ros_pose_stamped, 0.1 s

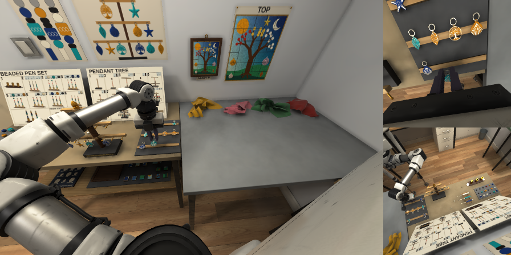R 692 -61 64, -3 2 -100, -35 -94 0, 14. Base. Camera 246 -37 484, 68 -33 -66, -44 -90 0
pose: {position: {x: 0.6919, y: -0.0612, z: 0.0640}, orientation: {x: -0.984, y: 0.178, z: 0.017, w: 0.005}}
gripper: {position: 0.0142}
base: {forward: 0.0000, left: 0.0000, turn_left: 0.000}

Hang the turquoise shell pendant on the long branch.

pose: {position: {x: 0.6876, y: -0.0292, z: 0.0690}, orientation: {x: -0.982, y: 0.178, z: -0.060, w: -0.012}}
gripper: {position: 0.0002}
base: {forward: 0.0001, left: 0.0001, turn_left: 0.000}
